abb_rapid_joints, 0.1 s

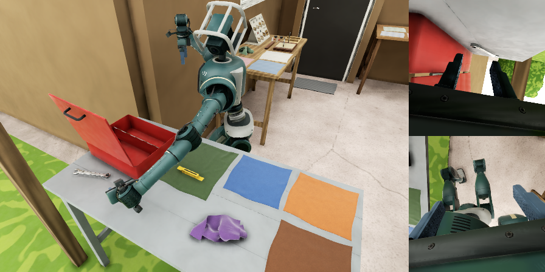R joints 116 38 -60 119 -45 115 -82, 252 -140 351, 0 0 -100, 0 -100 0, 110. L joints 76 72 -107 28 -5 85 -108, 464 606 68, 57 -64 -52, 75 66 0, 45. Torso joints 360. Base. Camera 47 1251 833, 6 -80 -60, -100 -5 -2
T_ROB_R: MoveAbsJ [116.4,37.7,-59.9,119.1,-44.9,115.2,-82.0], vmax, fine, tool0;
T_ROB_R: g_MoveTo 110.0;
T_ROB_L: MoveAbsJ [75.9,71.6,-107.5,28.4,-5.3,84.8,-108.2], vmax, fine, tool0;
T_ROB_L: g_MoveTo 44.5;
Set_torso [360.0];
Set_base [0.0,0.0,0.0];

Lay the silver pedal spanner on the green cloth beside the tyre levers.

T_ROB_R: MoveAbsJ [116.4,37.7,-59.9,119.2,-44.9,115.2,-82.0], vmax, fine, tool0;
T_ROB_L: MoveAbsJ [77.1,72.3,-107.1,35.9,-6.5,77.4,-106.0], vmax, fine, tool0;
